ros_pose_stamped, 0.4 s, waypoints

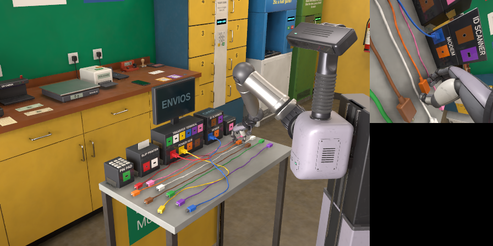R 213 -541 866, -17 -23 -96, 79 -61 1, 26, tips 13 20 104, 20 59 105, 6 59 105, -8 34 55. Base. Camera 554 1139 1617, -4 -93 -36, -100 4 -1
pose: {position: {x: 0.2132, y: -0.5412, z: 0.8655}, orientation: {x: 0.888, y: 0.436, z: -0.127, w: 0.066}}
gripper: {position: 0.0261}
thumb: {thumb_x: 0.0127, thumb_y: 0.0202, thumb_z: 0.1041}
index: {index_x: 0.0202, index_y: 0.0589, index_z: 0.1053}
middle: {middle_x: 0.0056, middle_y: 0.0590, middle_z: 0.1052}
ring: {ring_x: -0.0084, ring_y: 0.0337, ring_z: 0.0554}
base: {forward: 0.0000, left: 0.0000, turn_left: 0.000}

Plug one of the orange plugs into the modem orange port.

pose: {position: {x: 0.2274, y: -0.5278, z: 0.8661}, orientation: {x: 0.888, y: 0.436, z: -0.127, w: 0.066}}
gripper: {position: 0.0268}
thumb: {thumb_x: 0.0125, thumb_y: 0.0200, thumb_z: 0.1041}
index: {index_x: 0.0201, index_y: 0.0593, index_z: 0.1053}
middle: {middle_x: 0.0056, middle_y: 0.0592, middle_z: 0.1052}
ring: {ring_x: -0.0084, ring_y: 0.0337, ring_z: 0.0555}
base: {forward: 0.0001, left: -0.0001, turn_left: 0.000}
